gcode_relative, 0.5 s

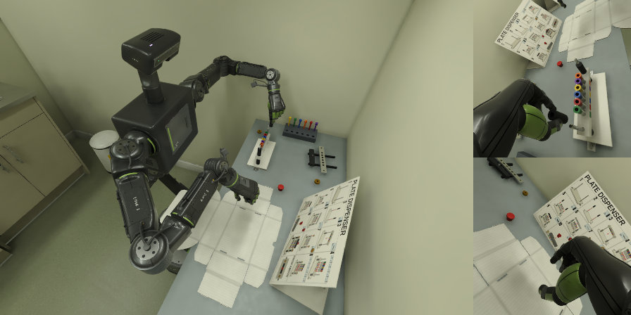R 413 -104 173, 0 0 -100, 94 33 0, 28, tips 15 17 124, 15 76 125, 6 43 74, -10 40 66, -21 39 59. L 399 399 194, 1 0 -100, -52 85 0, 5, tips 16 -33 124, 15 -61 125, 6 -44 64, -9 -41 57, -21 -41 52. Base. Camera 525 -574 897, -22 66 -72, 95 32 1

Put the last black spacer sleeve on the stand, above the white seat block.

T1 G91 G1 X0.5 Y0.1 Z-0.2 A0.0 B0.0 C0.0 S27.4
T2 G91 G1 X-11.1 Y8.3 Z2.3 A0.3 B0.0 C-2.4 S0.0
T2 M100 (middle) 0.0 -1.0 -0.6
T2 M100 (ring) -0.9 -0.8 -0.6
